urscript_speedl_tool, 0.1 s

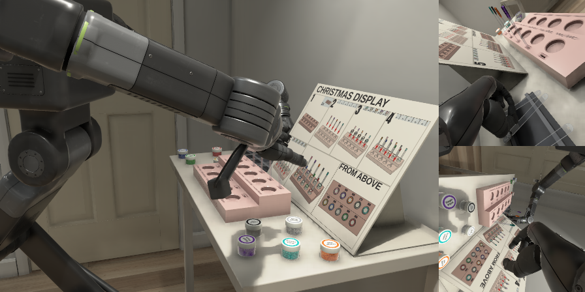R 126 190 612, 77 50 40, -47 0 89, 12, tips 15 28 124, 15 66 126, 6 44 74, -10 41 65, -22 39 59. L 184 343 1065, 1 100 0, -16 0 99, 0, tips 17 -40 106, 19 -51 108, 7 -43 69, -10 -41 61, -21 -40 55. Base. Camera 367, 0 26 96, 100 0 0

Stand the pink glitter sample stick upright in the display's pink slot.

speedl(in_tool([0.000, 0.000, 0.000, 0.00, 0.00, 0.00]), a=5) # right
rq_move(224) # right
set_thumb([0.000, 0.000, 0.000]) # right
set_index([0.000, 0.000, 0.000]) # right
set_middle([0.000, 0.000, 0.000]) # right
set_ring([0.000, 0.000, 0.000]) # right
set_little([0.000, 0.000, 0.000]) # right
speedl(in_tool([0.003, -0.002, 0.042, 0.00, 0.00, 0.00]), a=5) # left
rq_move(255) # left
set_thumb([-0.009, 0.007, -0.001]) # left
set_index([0.000, 0.000, 0.000]) # left
set_middle([0.000, 0.000, 0.000]) # left
set_ring([0.000, 0.000, 0.000]) # left
set_little([0.000, 0.000, 0.000]) # left
set_base([0.000, 0.000, 0.00])
